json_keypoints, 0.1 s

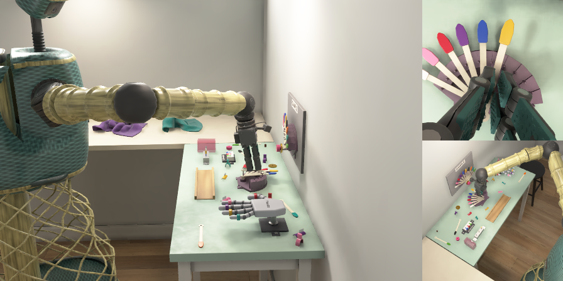R 709 -506 71, 15 -9 -98, -48 -88 0, 8. Camera -7 -1924 677, 35 89 -31, 93 -37 -2
{"arm": {"points": [690.3, -495.6, 189.1, 715.2, -493.8, 70.9, 701.9, -517.9, 71.0]}}

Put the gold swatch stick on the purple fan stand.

{"arm": {"points": [692.1, -496.7, 188.0, 716.3, -495.9, 69.8, 704.2, -517.8, 69.8]}}
